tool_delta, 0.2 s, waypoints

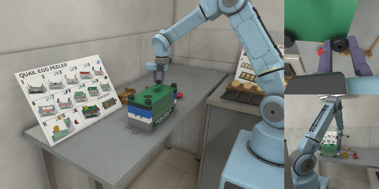R 94 322 967, 0 100 0, -96 0 27, 25. Base. Camera 474, 0 38 93, 100 0 0

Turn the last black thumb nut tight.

R505502500499500555475
